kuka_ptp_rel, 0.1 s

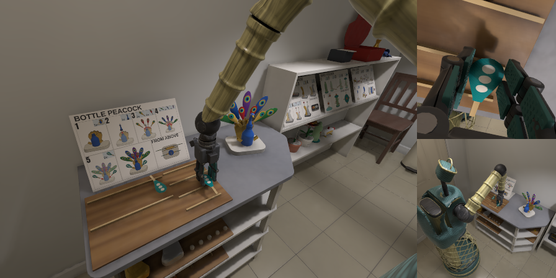R joints 125 2 15 105 -26 -28 -152, 692 -108 842, -7 2 -100, 5 -100 -2, 40. Torso joints 677. Base. Camera 204 159 1376, 74 -40 -54, -45 -89 4

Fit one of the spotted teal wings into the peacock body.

PTP_REL {A1 1.65, A2 1.01, A3 -2.69, A4 2.61, A5 -0.81, A6 6.62, A7 1.57}
GRIP(31.7)
